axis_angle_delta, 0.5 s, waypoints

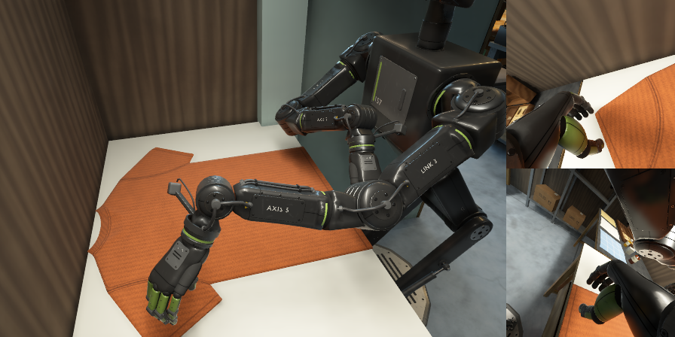R 235 191 222, 2 9 -100, 17 98 9, 39, tips 15 20 125, 21 74 126, 4 73 126, -13 74 122, -28 76 109. L 711 328 220, 0 -1 -100, -84 -54 1, 52, tips 15 -13 125, 21 -80 125, 4 -80 125, -12 -81 122, -27 -83 109. Base. Camera 652 731 800, -18 -79 -59, -97 23 -1

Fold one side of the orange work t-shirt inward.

right position: -0.1 0.0 0.0; rotation: -0.07 -1.00 -0.05 0.1; thumb: 0.0 0.0 0.0; index: 0.0 0.0 0.0; middle: 0.0 0.1 0.0; ring: 0.0 0.0 0.0; little: 0.0 0.0 0.0
left position: -0.2 0.1 0.1; rotation: -0.24 -0.97 0.02 0.1; gripper: 5.2; thumb: 0.0 0.1 0.0; index: 0.0 0.0 0.0; middle: 0.0 -0.1 0.0; ring: 0.0 0.0 0.0
base: 1.8 0.0 0.0
